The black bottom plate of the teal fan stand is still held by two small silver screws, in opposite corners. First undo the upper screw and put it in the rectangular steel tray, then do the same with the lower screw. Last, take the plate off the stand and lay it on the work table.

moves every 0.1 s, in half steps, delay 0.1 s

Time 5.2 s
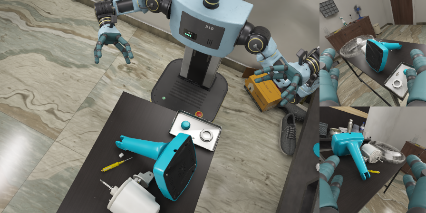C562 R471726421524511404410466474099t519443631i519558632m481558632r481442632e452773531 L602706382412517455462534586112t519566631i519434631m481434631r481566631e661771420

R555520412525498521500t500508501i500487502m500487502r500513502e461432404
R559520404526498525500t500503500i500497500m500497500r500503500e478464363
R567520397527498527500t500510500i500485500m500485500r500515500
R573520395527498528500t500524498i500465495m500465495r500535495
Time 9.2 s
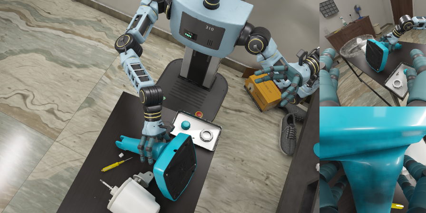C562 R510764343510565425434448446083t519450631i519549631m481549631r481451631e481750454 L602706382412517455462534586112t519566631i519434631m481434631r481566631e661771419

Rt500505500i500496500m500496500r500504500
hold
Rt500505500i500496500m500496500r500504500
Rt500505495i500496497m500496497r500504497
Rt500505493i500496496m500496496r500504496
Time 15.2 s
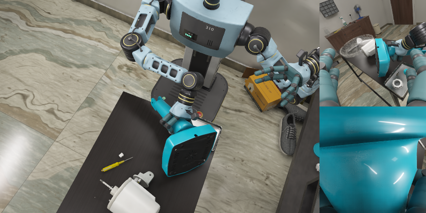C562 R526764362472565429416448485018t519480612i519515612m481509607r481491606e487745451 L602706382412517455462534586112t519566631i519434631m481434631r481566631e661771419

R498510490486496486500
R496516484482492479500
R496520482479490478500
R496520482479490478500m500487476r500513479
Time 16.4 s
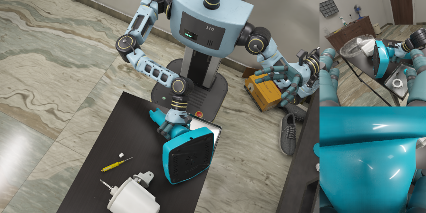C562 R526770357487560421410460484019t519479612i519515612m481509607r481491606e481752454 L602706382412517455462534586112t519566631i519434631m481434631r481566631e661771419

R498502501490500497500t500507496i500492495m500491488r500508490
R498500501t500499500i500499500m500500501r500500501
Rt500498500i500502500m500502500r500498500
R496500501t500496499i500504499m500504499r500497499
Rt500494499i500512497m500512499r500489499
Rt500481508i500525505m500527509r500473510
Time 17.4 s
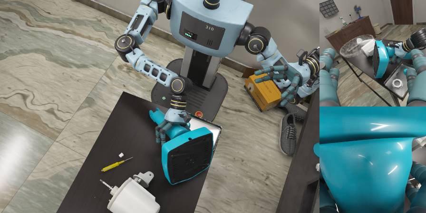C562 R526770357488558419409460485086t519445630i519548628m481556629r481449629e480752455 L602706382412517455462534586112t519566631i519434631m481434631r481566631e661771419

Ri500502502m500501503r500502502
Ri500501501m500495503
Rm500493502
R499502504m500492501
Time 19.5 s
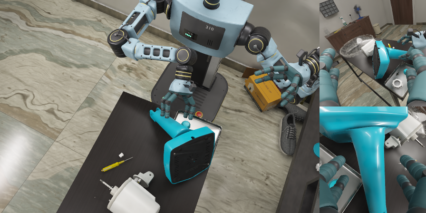C562 R530755379488557419409460486084t519450631i519550631m481550631r481450631e473748458 L602706382412517455462534586112t519566631i519434631m481434631r481566631e661771419

R407472461490522491500t500516486i500485486m500487487r500514487 L444530505492530496500t500489500i500511500m500511500r500489500
R390468455489526487500t500515484i500484484m500484484r500516484 L438536505492536495500t500489500i500511500m500511500r500489500
R382466451489528487500t500511489i500487488m500487487r500513487 L436538506490538495500t500489499i500511500m500511500r500489500
R380466450489528487500t500509492i500490491m500490490r500510490 L435538509490540495500t500489494i500511496m500511496r500489496
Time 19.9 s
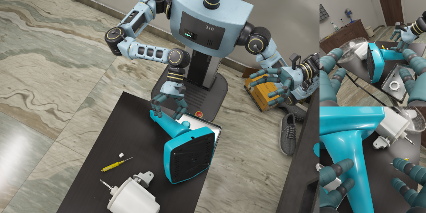C562 R518751374482555418407464496050t519468617i519534618m481535620r481465619e470748461 L595711382407517466475538589089t519552631i519447631m481447631r481553631e658774419

R379468448487530488500t500501499i500499499m500498498r500502498 L434538507490538497500t500488487i500511490m500511490r500489490
R380476445486532486500t500505498i500492497m500492497r500508497 L432538507492538496500t500484483i500515484m500515484r500485484
R385494439484534485500t500503499i500498498m500498498r500502498 L432538507492538495500t500487486i500515484m500515484r500485484
R395518432483536483500t500502499i500499498e505496496 L432538507492538495500t500490490i500512487m500512487r500488487
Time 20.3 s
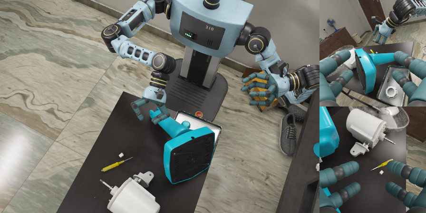C562 R499746365473552419405472514034t519475611i519526612m481526612r481474611e466746463 L585717383403518486495543590057t519535620i519462623m481462623r481538623e655776417

R407544425483538483500t500501499i500499498m500498498r500502498e513484489 L434538507490540495500t500492494i500509491m500509491r500491491
R418562421483538483500t500500499i500499499m500499499r500501499e524472479 L434538507490538495500t500491497i500508495m500508495r500492495
R427574420483538483500r500501500e538470469 L434538507490538495500t500497499i500508497m500508497r500492497
R431578421483538483500e554474461 L436536506492536495500t500496500i500503499m500503499r500497499
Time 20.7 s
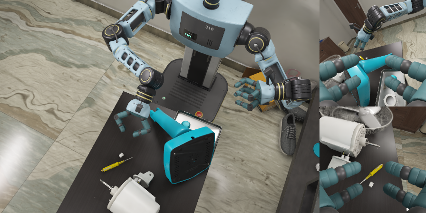C562 R483751353462548421408483534029t519478609i519523609m481523609r481477609e468744461 L574723384402521506515547587031t519522609i519475610m481475610r481525610e651777414

R438572427484536485500e569482456 L443532506492532496500t500498499i500503498m500503498r500497498
R445564437486532486500e579488454 L451526505493528498500t500493496i500508495m500508495r500492495
R456550450488526490500e579496459 L460522506495522498500t500498499i500504498m500504498r500496498
R467538461490520491500e577500466 L466518506495518498500t500495498i500509496m500509496r500491496
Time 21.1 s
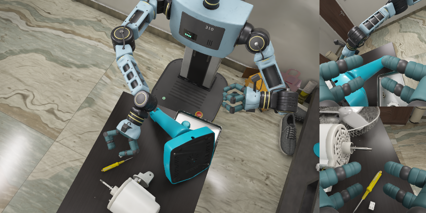C562 R472764341451547427415494553029t519478609i519523609m481523609r481477609e478741455 L565729385406524523532550580020t519518608i519481608m481481608r481519608e645776410

R479522476e558506479 L477512506497512497500t500503503i500498503m500498503r500502503
Lt500503502
hold
R499500503498502501500
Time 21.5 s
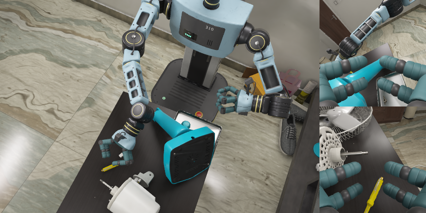C562 R468768335446546429420500560029t519478609i519522609m481523609r481477609e487741451 L561731386408525530539551576017t519517609i519484608m481484608r481516608e641776408

hold
R501500504
hold
hold
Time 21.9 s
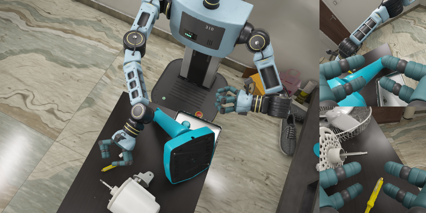C562 R468769335446545429421500561029t519478609i519522609m481523609r481477609e488741450 L560731386408525530539551576020t519518609i519482609m481482609r481518609e641776408

hold
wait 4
R497520503500498500500
R494540502500496500500
R492558501500494500500e502520499 L499498503
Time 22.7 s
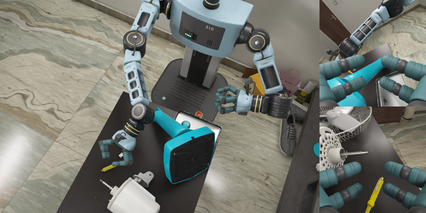C562 R468769335446545429421500561029t519478609i519522609m481523609r481477609e488741451 L560731386408525530539551576020t519518609i519482609m481482609r481518609e641776408

R492562501500494500500
R494556500
R496546501
R497534503
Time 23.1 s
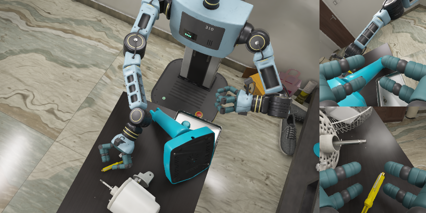C562 R467779335448545428419500559029t519478609i519522609m481523609r481477609e488745451 L560731386408525530539551576020t519518609i519482609m481482609r481518609e641776408

R498526505
R498516505
hold
hold
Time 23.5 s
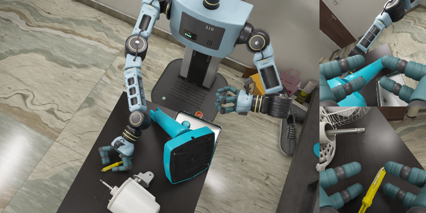C562 R466784335448545428419500558029t519478609i519522609m481523609r481477609e489747450 L560731386408525530539551576020t519518609i519482609m481482609r481518609e641776408

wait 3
R499500504
R499502504
hold
hold
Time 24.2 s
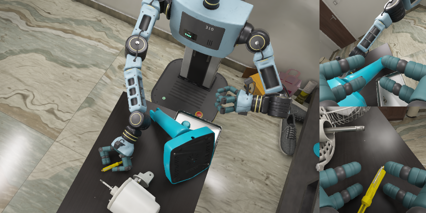C562 R466784335448545428419500558029t519478609i519522609m481523609r481477609e489748450 L560731386408525530539551576020t519518609i519482609m481482609r481518609e641776408

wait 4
R501500504
hold
hold
hold
R499502504
hold
R499502504
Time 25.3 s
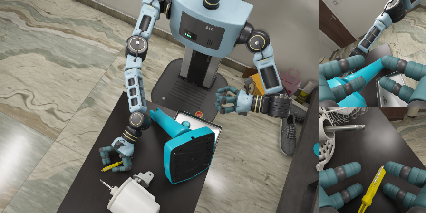C562 R467785335448545428419500558029t519478609i519522609m481523609r481477609e489748450 L560731386408525530539551576020t519518609i519482609m481482609r481518609e641776408

hold
R499500504
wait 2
R499500504
R499502504
hold
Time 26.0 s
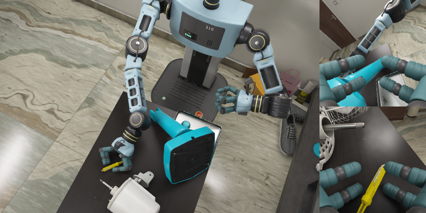C562 R467786335448545428419500558029t519478609i519522609m481523609r481477609e489748450 L560731386408525530539551576020t519518609i519482609m481482609r481518609e641776408

R499502504
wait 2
R503500501
R504498501
R506498498
R509498497
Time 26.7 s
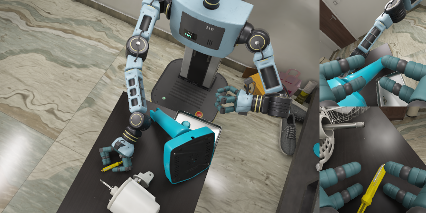C562 R467786335448545428419500558029t519478609i519522609m481523609r481478609e490748450 L560731386408525530539551576020t519518609i519482609m481482609r481518609e641776408

R509498497
R508498499
R506498500
Rr500499500
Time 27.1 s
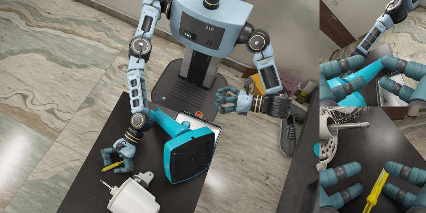C562 R468786333448545428419500558029t519478609i519522609m481523609r481478609e493749449 L560731386408525530539551576020t519518609i519482609m481482609r481518609e641776408

hold
hold
hold
Rt500505500i500495500m500495500r500504500
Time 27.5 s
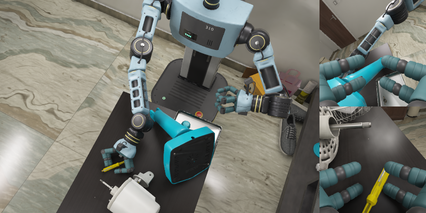C562 R469786333448545428419500558029t519478609i519522609m481523609r481477609e494749449 L560731386408525530539551576020t519518609i519482609m481482609r481518609e641776408

hold
Ri500495500m500495500r500505500
Rt500505500i500495500m500495500r500505500
Ri500495500m500495500r500505500
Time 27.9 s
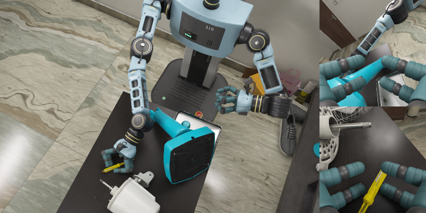C562 R469786333448545428419500558019t519482609i519518609m481518609r481482609e494749449 L560731386408525530539551576020t519518609i519482609m481482609r481518609e641776408

Rt500505500i500495500m500495500r500505500
Rt500505500i500495500m500495500r500505500
Rt500505500i500495500m500500501r500499500
R499500504t500505500i500495500m500501500r500499500
